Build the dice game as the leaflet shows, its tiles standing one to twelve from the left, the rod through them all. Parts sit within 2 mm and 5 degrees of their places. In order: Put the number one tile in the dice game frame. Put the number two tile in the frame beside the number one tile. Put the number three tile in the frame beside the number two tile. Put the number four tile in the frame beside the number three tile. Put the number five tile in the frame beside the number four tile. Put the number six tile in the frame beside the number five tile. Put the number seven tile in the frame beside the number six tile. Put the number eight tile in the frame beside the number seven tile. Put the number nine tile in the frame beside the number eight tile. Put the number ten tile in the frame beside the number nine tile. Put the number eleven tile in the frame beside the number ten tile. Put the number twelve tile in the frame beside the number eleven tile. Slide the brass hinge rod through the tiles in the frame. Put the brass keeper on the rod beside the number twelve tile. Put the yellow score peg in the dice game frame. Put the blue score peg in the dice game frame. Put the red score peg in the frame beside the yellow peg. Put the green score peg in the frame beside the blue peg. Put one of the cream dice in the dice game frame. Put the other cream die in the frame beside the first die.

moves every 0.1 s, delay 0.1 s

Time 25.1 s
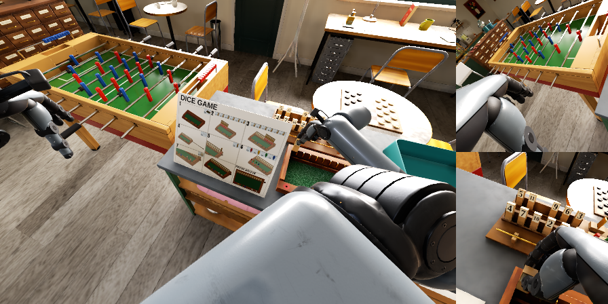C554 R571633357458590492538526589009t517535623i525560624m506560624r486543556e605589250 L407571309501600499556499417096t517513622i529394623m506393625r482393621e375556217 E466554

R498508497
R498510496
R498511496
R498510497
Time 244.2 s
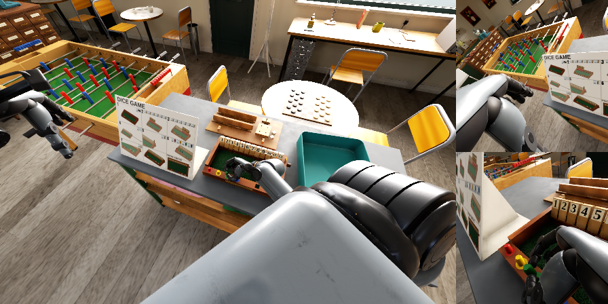C554 R496665336431568474478514597003t518531608i525557609m506544568r487541560e574616244 L407571309501600499556499417096t517513622i529394623m506393625r482393621e376556217 E466554

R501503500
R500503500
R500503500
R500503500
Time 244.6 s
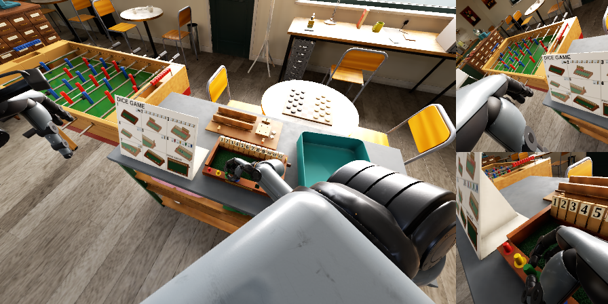C554 R496666336431568474478514597003t518531608i525557609m506544568r487541560e574616245 L407571309500600499556499417096t517513622i529394623m506393625r482393621e375556217 E466554

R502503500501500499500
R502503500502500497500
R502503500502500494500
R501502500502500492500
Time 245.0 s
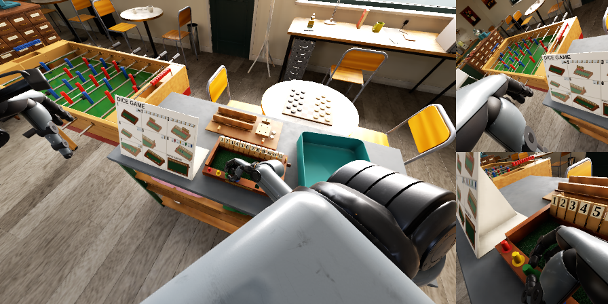C554 R496668336433570476479513597002t518532607i525557608m506544568r487541560e574616244 L407571309500600499556499417096t517513622i529394623m506393625r482393621e375556217 E466554

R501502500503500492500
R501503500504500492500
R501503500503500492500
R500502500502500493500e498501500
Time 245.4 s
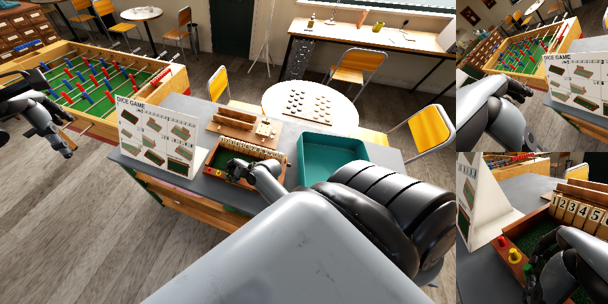C554 R497669336442579479481511597002t518532607i525557608m506544568r487541560e571617243 L407571309501600499556499417096t517513622i529394623m506393625r482393621e375556217 E466554

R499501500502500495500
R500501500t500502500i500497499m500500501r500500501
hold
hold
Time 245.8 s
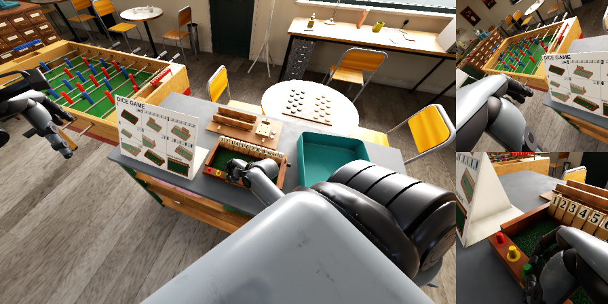C554 R497670336447583481481510598002t518532607i525556608m506544568r487541561e570617243 L407571309500600499556499417096t517513622i529394623m506393625r482393621e375556217 E466554

R500500499t500502500i500498499
Rt500501500i500499500
Rt500499500i500501500
Rt500498500i500501500
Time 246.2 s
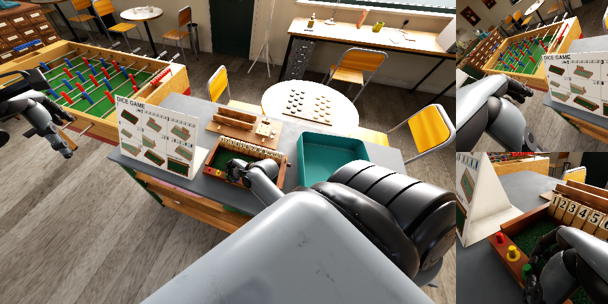C554 R497670336447583481481510598002t518532608i525557609m506544569r487541561e570617243 L407571309500600499556499417096t517513622i529394623m506393625r482393621e375556217 E466554

Rt500497500i500502500
Rt500497500i500503500
Rt500495500i500505500
Rt500493501i501509500m500500503r500499502
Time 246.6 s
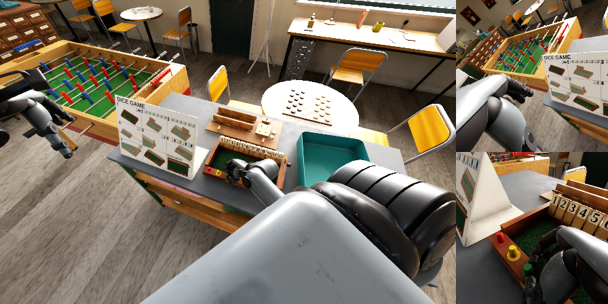C554 R497670336447583481481510598006t517529608i525559609m506544569r487541561e570617243 L407571309501600499556499417096t517513622i529394623m506393625r482393621e375556217 E466554

Rt500496500m500499504r500499504
Rm500500505r500499504
Rm500500503r500500503
Rm500500502
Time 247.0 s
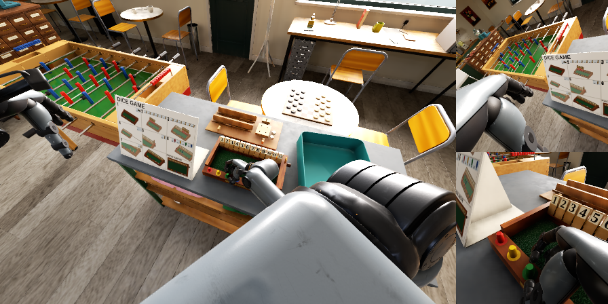C554 R497670336447583481481510598015t517524608i526567609m506544573r487540565e570617243 L407571309501600499556499417096t517513622i529394623m506393625r482393621e375556217 E466554

Rr500500501
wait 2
R501493501
R503483501
R505471502
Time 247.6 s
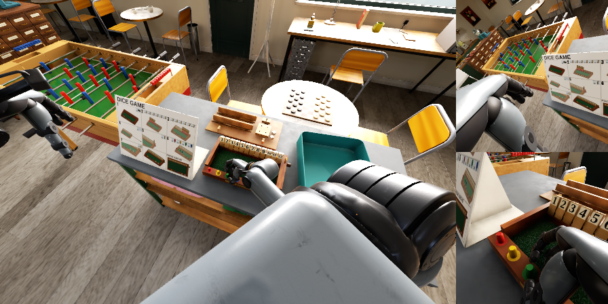C554 R498667336447583481481510598015t518525608i526568609m506544575r487540566e571617242 L407571309501600499556499417096t517513622i529394623m506393625r482393621e375556217 E466554

R505461502
R506461504501503496500
R506467506502506491500
R506477507503507488500
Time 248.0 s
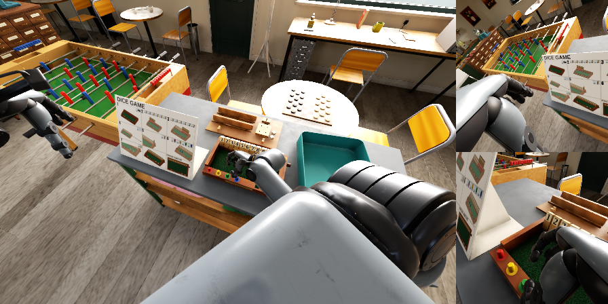C554 R500652338450585484485510598015t518524608i526568609m506544575r487540566e571616243 L407571309500600499556499417096t517513622i529394623m506393625r482393621e375556217 E466554

R505486508504508486500e496504510
R506491508504508485500e498504513
R506491508504508485500e499505515
R506491508504508486500e497505516
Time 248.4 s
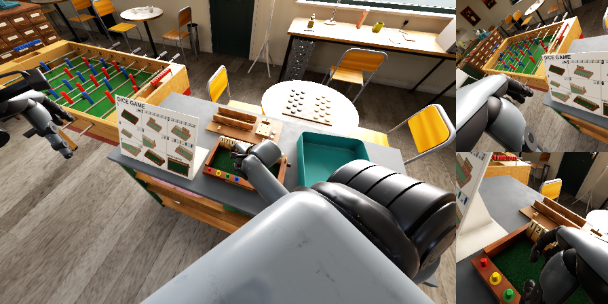C554 R504646341467594494499506600015t518524608i526568609m506544575r487540566e570619247 L407571309501600499556499417096t517513622i529394623m506393625r482393621e376556217 E466554

R505491508504509486500e493506516
R505492507504509486500e489507516
R505492507504508486500
R504493506503507488500
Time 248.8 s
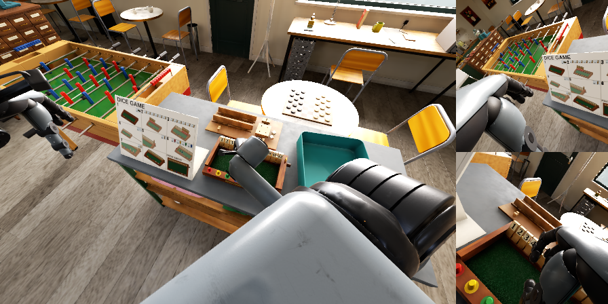C554 R507643345485599502511499599015t518524608i526568609m506544575r487540566e568621252 L407571309500600499556499417096t517513622i529394623m506393625r482393621e375556217 E466554

R504495505502505491500
R503497503501503494500
hold
hold
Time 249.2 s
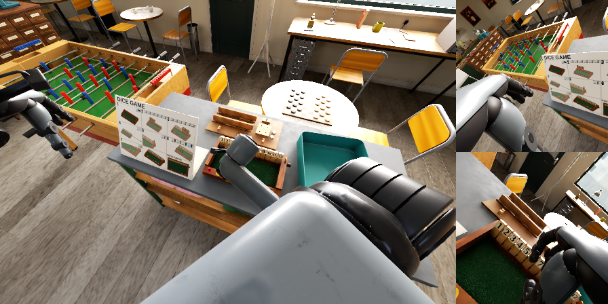C554 R509641347500600507519493598015t518524608i526568609m506544575r487540566e564622258 L407571309500600499556499417096t517513622i529394623m506393625r482393621e375556217 E466554

hold
Rt500499502i500503504
Rt499491510i501513513
Rt499479515i502526515
Rt500471512i502530509
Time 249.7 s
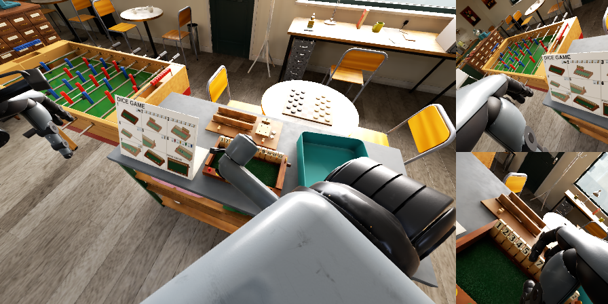C554 R509641347500600507519494598025t517519615i526577619m506544575r487540566e564622258 L407571309501600499556499417096t517513622i529394623m506393625r482393621e375556217 E466554

Rt500473504i502523501
Ri501511499
hold
Rt500497499
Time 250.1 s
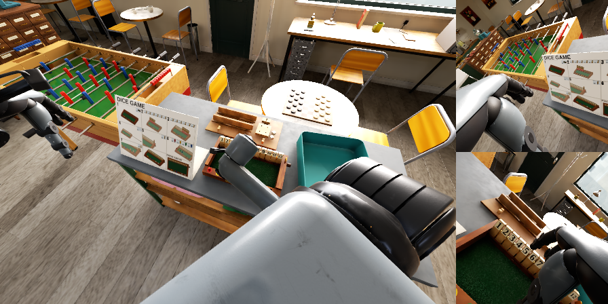C554 R509641347500600507519494598069t516489622i529606624m506544575r487540566e564622258 L407571309501600499556499417096t517513622i529394623m506393625r482393621e375556217 E466554

hold
Rt501506502i500498501
R505501507500499500500t500513502i499493502
R513503516500497500500t500517501i499489501
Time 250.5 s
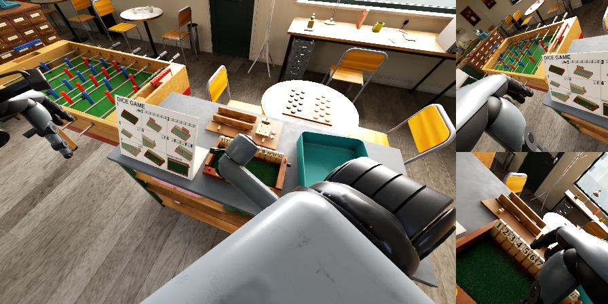C554 R510641348500600506519494598063t517494624i529603625m506544575r487540566e564622258 L407571309501600499556499417096t517513622i529394623m506393625r482393621e376556217 E466554

R522505528500495500500i499488500
R529507536500493500500t500509499i499490499
R533507541500492501500t500511500i499490500e519493519
R534507543500492501500t500510500i499487500e520491522
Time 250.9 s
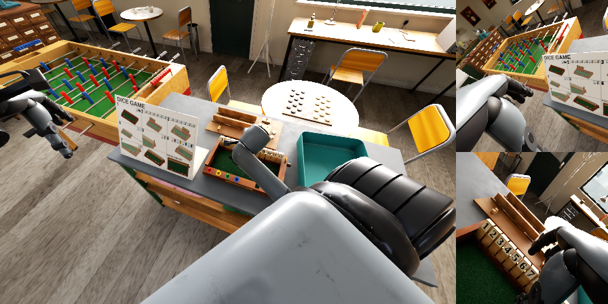C554 R521644363499600506509494599040t517509623i527588625m506544575r487540566e571620264 L407571309501600499556499417096t517513622i529394623m506393625r482393621e375556217 E466554

R534507543500492500500i499487500
R534507543500492500500i499490500
R534507543500492500500
R534508543501492500500
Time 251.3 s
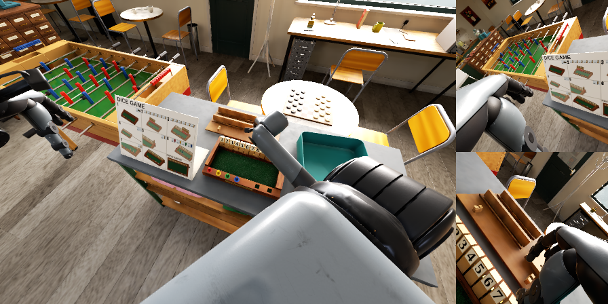C554 R536647382499600504496496600026t517516623i526574625m506544575r487540566e577616275 L407571309501600499556499417096t517513622i529394623m506393625r482393621e375556217 E466554

R534508543501492500500t500502500i500499500
R534508543500492500500t500503500
R534508543500492500500t500499500i500499500
R534508543500492500500t500503500i499495499m500500499r500500499
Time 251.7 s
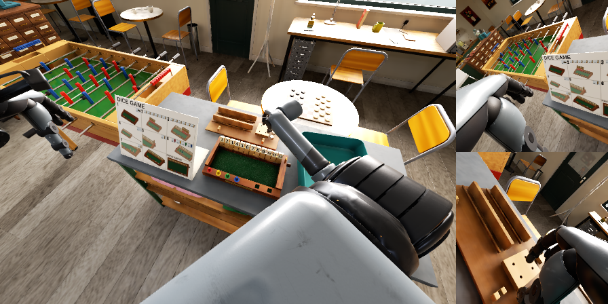C554 R548650398498600504486496599024t517518623i526573625m506544575r487540566e581612285 L407571309500600499556499417096t517513622i529394623m506393625r482393621e375556217 E466554

R534508543500493500500t500502500i500500499m500500501r500500501
R533508542500493500500t500502500i500501500
R530514538501493500500m500500501r500500501
R525523532501494500500
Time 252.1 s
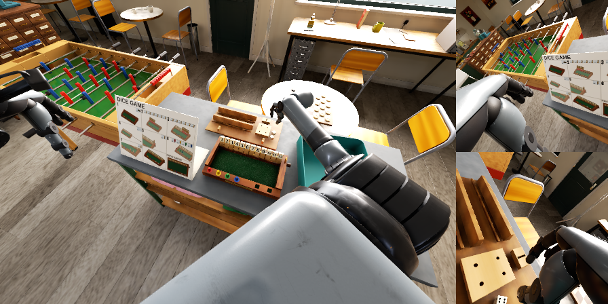C554 R564655419498600503473496596022t517519623i526573625m506544575r487540567e579601305 L407571309500600499556499417096t517513622i529394623m506393625r482393621e375556217 E466554

R515527520500496500500
R506523508
R500515501
R499506500501500499500
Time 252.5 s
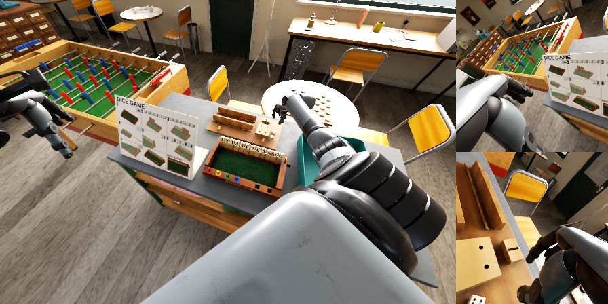C554 R569665424497600503470496595022t517520623i526573625m506544575r487540567e573598313 L407571309500600499556499417096t517513622i529394623m506393625r482393621e375556217 E466554

R500501499
hold
hold
R498498493500502500500
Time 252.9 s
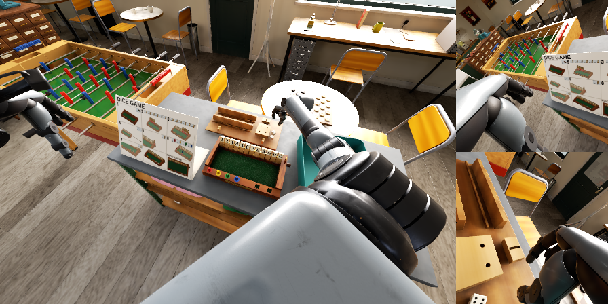C554 R568665424498600504470496595022t517520623i526573625m506544575r487540567e573599313 L407571309500600499556499417096t517513622i529394623m506393625r482393621e375556217 E466554

R496495483500505500500
R494496471500508500500
R493499464500510500500
R493502468500509500500
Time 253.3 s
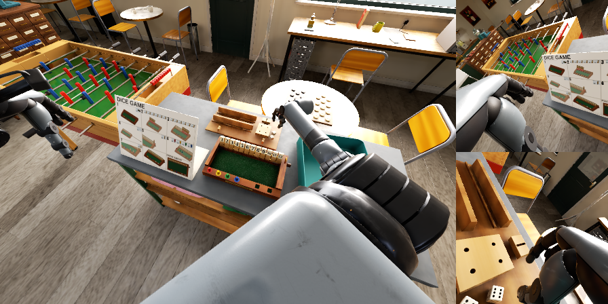C554 R566664413498600504480496598022t517520623i526573625m506544575r487540567e580605299 L407571309501600499556499417096t517513622i529394623m506393625r482393621e375556217 E466554

R495504478500506500500
R497505489500503500500
hold
hold
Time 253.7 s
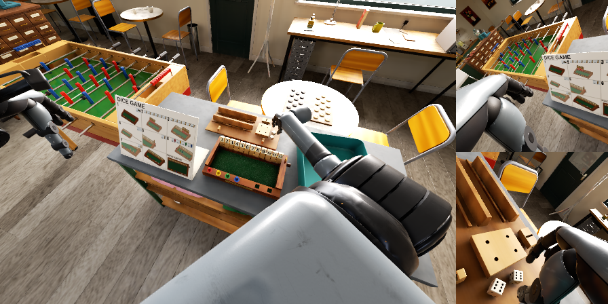C554 R564665407499600504486496599022t517520623i526573625m506544575r487540567e581608292 L407571309501600499556499417096t517513622i529394623m506393625r482393621e376556217 E466554

hold
R499505499t500501500i500499500
R498510499t500507500i499493500
R498513499t500512500i499489500
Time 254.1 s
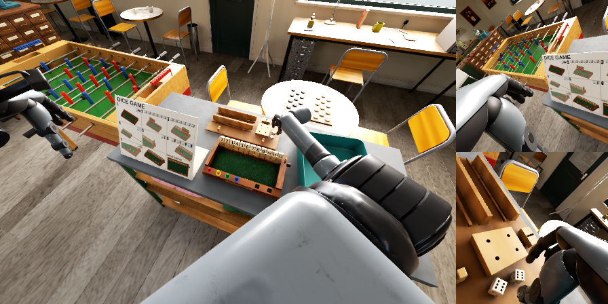C554 R564667407499600504486496599019t517521623i526571625m506544575r487540567e580609293 L407571309500600499556499417096t517513622i529394623m506393625r482393621e375556217 E466554

R498512500500500501500t500511500i499488500
R499509500t500505500i500497500
R499505499t500503499i499495499m500500499r500500499
R500503499t501507498i499491497m500500497r500500497
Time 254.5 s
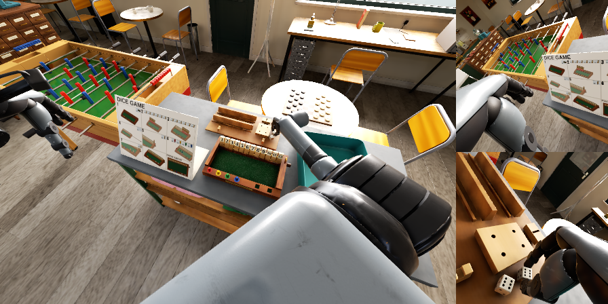C554 R563671407498600504486496599006t517531623i525562625m506544575r487540567e578610293 L407571309500600499556499417096t517513622i529394623m506393625r482393621e375556217 E466554

Rt501511496i499487495
Ri499489496m500500497r500500497
Rt502512497i499489496m500500497r500500497
Rm500500497r500500497
